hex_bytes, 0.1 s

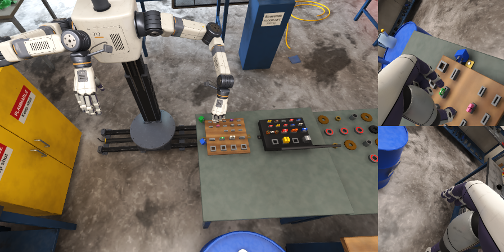R -378 638 499, 0 100 0, 7 0 -100, 96, tips 15 -12 123, 21 106 124, 4 106 125, -13 107 122, -28 104 102. L 124 1013 641, 13 99 -6, 42 0 91, 23, tips 15 -20 125, 15 -73 126, 6 -43 74, -10 -40 66, -21 -39 59. Base. Camera 2019, -3 86 50, 100 4 0

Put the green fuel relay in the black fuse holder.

80080080080080080000080080080080080080080080080080080080080080080081783C7E57897AD685C26800800800800800800800800800800800800800800800800800800
